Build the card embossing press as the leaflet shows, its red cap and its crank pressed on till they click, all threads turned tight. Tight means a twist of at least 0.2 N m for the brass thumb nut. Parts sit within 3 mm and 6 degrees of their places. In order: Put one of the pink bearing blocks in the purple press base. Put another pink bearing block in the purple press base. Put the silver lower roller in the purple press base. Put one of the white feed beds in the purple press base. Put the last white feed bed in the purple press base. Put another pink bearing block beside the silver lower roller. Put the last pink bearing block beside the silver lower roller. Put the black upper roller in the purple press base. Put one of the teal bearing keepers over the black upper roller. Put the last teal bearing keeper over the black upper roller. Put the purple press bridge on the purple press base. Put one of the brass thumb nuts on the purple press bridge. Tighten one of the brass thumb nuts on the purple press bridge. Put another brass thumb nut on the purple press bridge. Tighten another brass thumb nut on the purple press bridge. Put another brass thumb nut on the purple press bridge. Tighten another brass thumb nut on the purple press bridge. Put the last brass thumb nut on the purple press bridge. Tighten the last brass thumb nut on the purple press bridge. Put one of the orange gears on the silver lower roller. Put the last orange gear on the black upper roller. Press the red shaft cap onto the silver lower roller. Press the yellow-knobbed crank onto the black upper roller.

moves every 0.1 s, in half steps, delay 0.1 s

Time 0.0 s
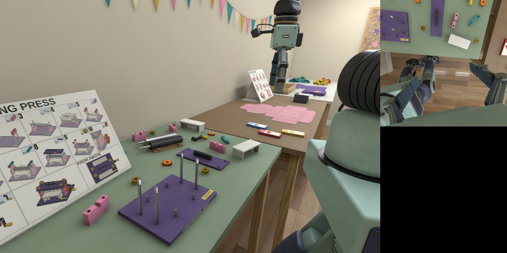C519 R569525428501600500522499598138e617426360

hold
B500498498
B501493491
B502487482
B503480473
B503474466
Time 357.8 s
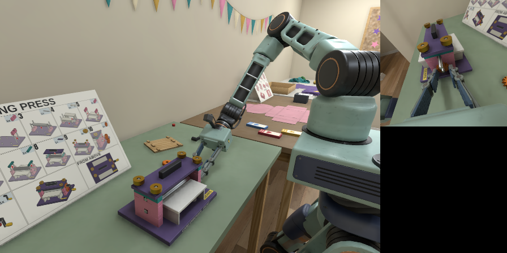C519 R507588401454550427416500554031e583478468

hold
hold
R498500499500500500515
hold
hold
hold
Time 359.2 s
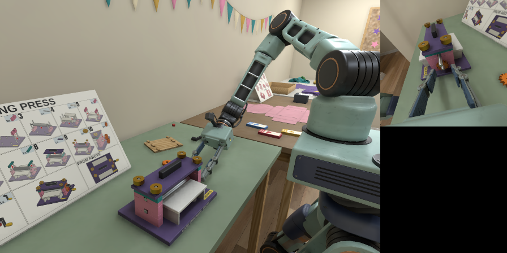C519 R509588404454551428416500554049e584477467

R503490537526494485500
R498490533531494480500
R491488529533494481500
R487486528533494481500
R483484528533496481500
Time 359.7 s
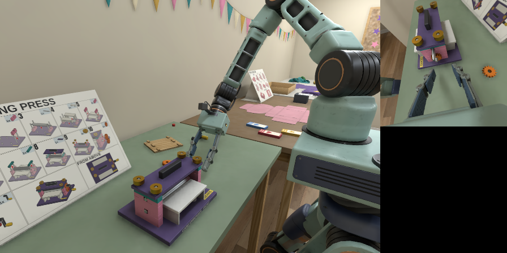C519 R509585414467574442413500549052e574456455

R479484527535496481500
R477484527535496481500
R474486523532498483500
R470486522535498481500
R469488520535500481500
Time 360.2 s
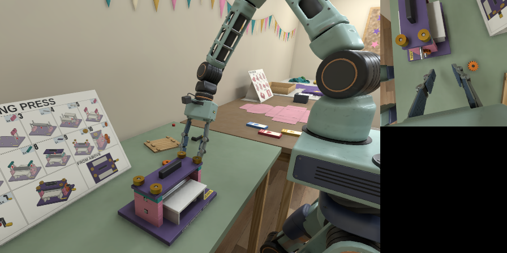C519 R503581421483593467412500547052e559440431

R467488519535500481500
R467492519534500483500
R466494517535502481500
R468498515535502481500e439514404
R468502515535500481500
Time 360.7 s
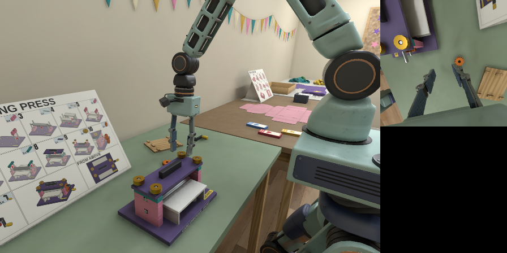C519 R494578427499600499412500548052e544437407

R469504513535500481500
R471504514535500481500
R471506514535500481500
R474508515534500483500
R477510514532500485500
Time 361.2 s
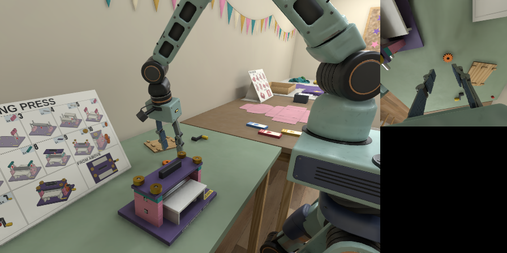C519 R485579431518593532412500547052e526448382

R484508512524500489500
R489506507515498492500
R496504505507498496500
hold
hold
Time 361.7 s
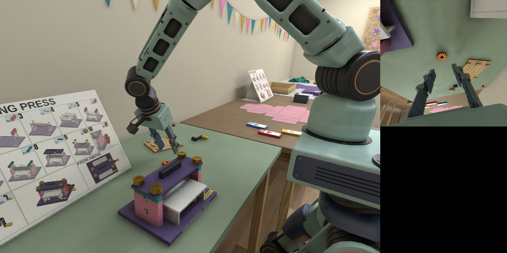C519 R482580433523586544412500547052e521455375

hold
hold
R498514499
R498528499
R496540501
R496544501
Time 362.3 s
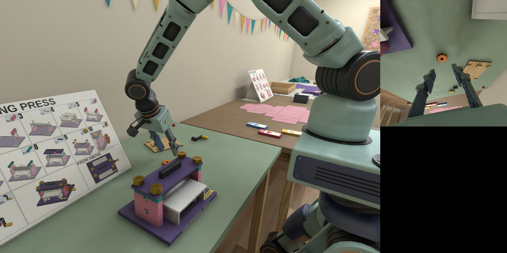C519 R482584433523587544412500547052e518459375

R498542499
R498532499500500500460
R500520500500500500460
R500508500500500500460
R500502500499500502460
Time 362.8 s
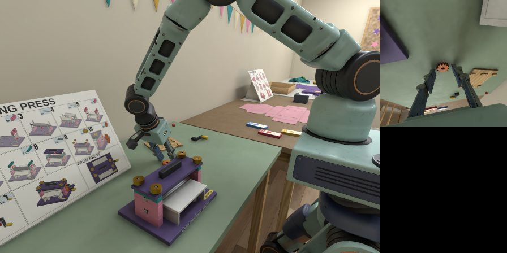C519 R482592433524586544412500547040e515464375

R500500500499500502466
hold
hold
hold
hold
R500486500
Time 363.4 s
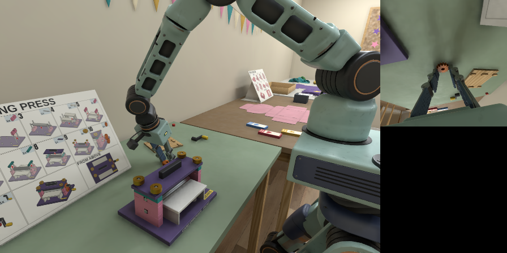C519 R482592433523587544412500547031e515464375

R501470498498500499500
R505458497491500503500
R507454496483502509500
R512454493473502515500
R517456491468502517500
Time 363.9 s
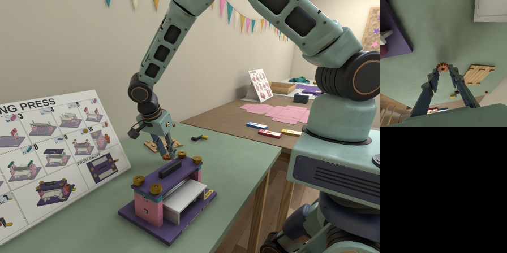C519 R482585433520590538412500547031e521455379

R521460492466502517500
R522460490465502519500
R522462488465502519500
R522464488466502517500
R524466489466502517500
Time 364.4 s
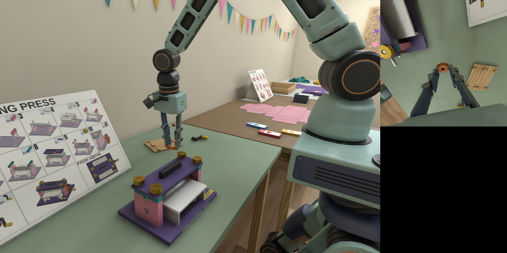C519 R488574430504600509413499549031e538438398

R529468488465502519500e565474553
R534472485465502519500
R536480484465502519500
R538486484465502519500
R543490484465502519500
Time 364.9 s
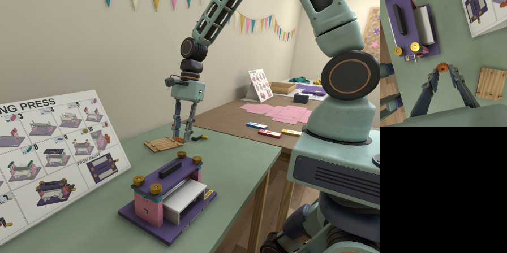C519 R496566426487597478414500551031e556432412

R543496484467500519500
R541502483466500521500
R538510484464502521500
R538516486464502521500
R536522484467500519500
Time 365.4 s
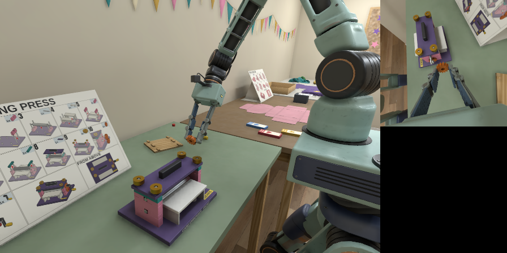C519 R507565421469581450415500553031e567434428

R534524483469502520500
R528526483469502518500
R522524484472500517500
R512520487479500513500
R505514489487502509500
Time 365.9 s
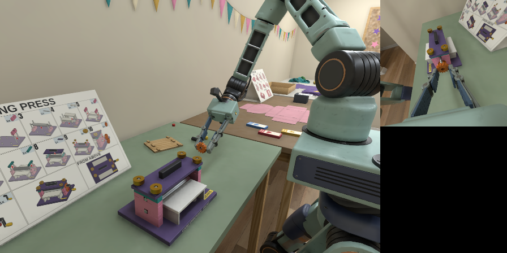C519 R515571416456556430415500553031e575450450

R502506494494502505500
hold
hold
R500502500
hold
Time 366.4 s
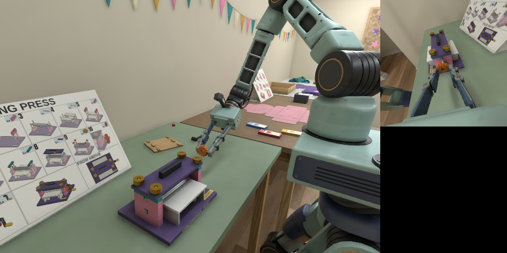C519 R516573415453550427416500554031e577455454

hold
hold
R497504497
R494508492
R493516489
R493524488
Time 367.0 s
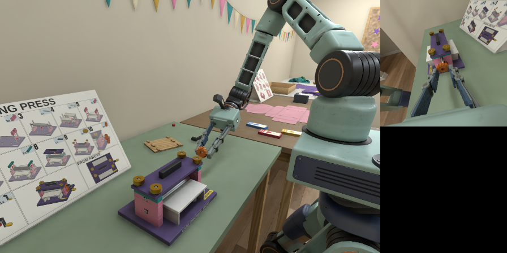C519 R515575414453550427416500554031e576456455

R493526488
R491522487
R490514484500500500500e503516511
R489506482e509512511
R492500485e512508508
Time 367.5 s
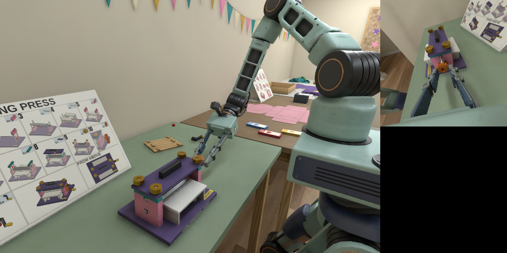C519 R513580410453550427416500554031e575462458

R493500489e511506505
R495500494e505504504
hold
hold
hold
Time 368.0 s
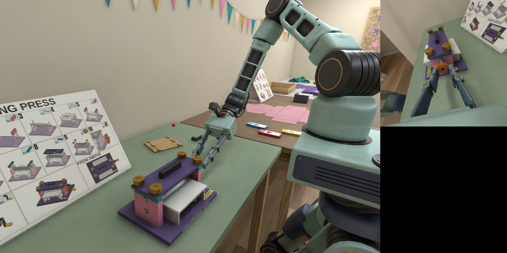C519 R511580408453550427416500554031e577463460

R493500488e509506505
R486500477e515514511
R483500472e517518513
R483500474e515520513
R487500479e513518512
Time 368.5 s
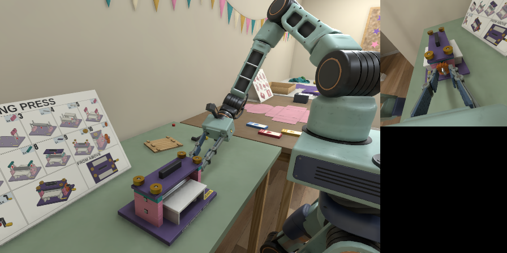C519 R508580403453550427416500554031e579465461

R491500487e510514509
R496500493
hold
hold
R499500498500500500515
hold
